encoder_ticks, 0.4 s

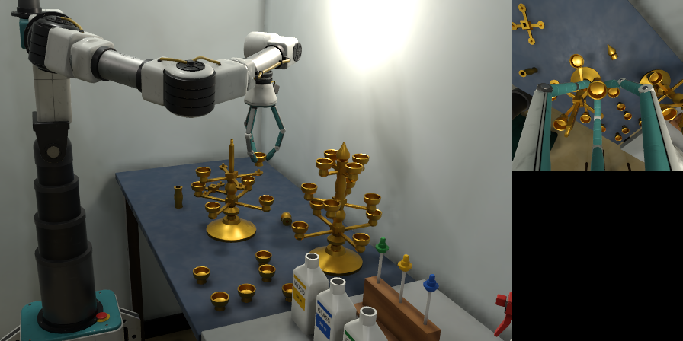R joints 78 55 -73 96 -97 96 -61, 524 -254 215, 0 0 -100, 18 -98 0, 32, tips 0 -23 198, 19 11 199, -20 11 199. Torso joints 372. Base. Camera -6 -1597 719, 34 87 -35, 93 -35 2
2935,2677,1218,3143,939,3146,1354,32,0,-23,198,19,11,199,-20,11,199,372,0,0,2048

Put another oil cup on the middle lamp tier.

2933,2676,1219,3146,939,3143,1356,17,0,-15,196,8,5,195,-8,4,194,372,0,0,2048
